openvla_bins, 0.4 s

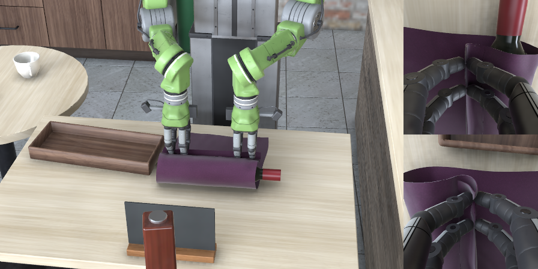R -61 38 1765, 2 84 55, 15 -54 83, 0, tips 18 -4 147, 18 12 148, -18 11 147, -18 -4 147. L 113 49 1744, 3 83 55, -15 55 -82, 0, tips 19 2 147, 18 -14 147, -18 -12 147, -18 2 146. Base. Camera 1069, -2 -84 -55

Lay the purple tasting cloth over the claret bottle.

128 126 132 128 128 128 0 128 126 129 128 130 129 128 130 129 128 126 129 129 126 132 128 128 128 0 128 130 129 128 127 129 128 127 129 128 130 129 128 128 128
